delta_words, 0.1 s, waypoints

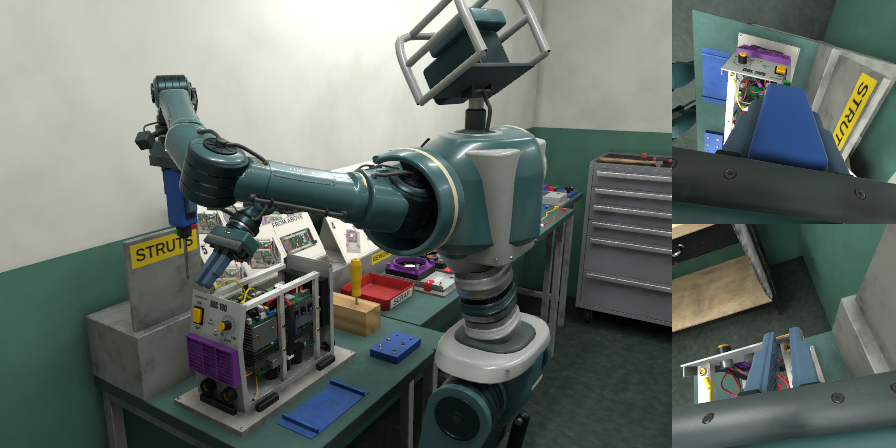R -274 412 1103, -50 65 -57, -75 0 66, 13. L -298 244 1070, 0 100 0, -81 0 59, 43. Base. Camera 1480, 0 26 97, 100 2 0

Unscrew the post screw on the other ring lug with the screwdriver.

R left 1 down 5 near 1 tipaway 0 L right 1 up 1 tipaway 0 close 11 B500500500
